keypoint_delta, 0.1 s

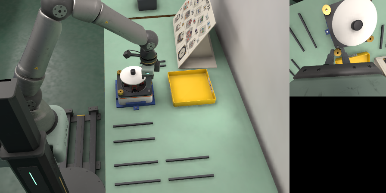R -9 989 987, 0 100 0, 10 0 100, 22. Base. Camera 1912, -2 74 68, 100 3 0

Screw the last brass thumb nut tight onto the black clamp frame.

R501508501501500522497500478 B500500500
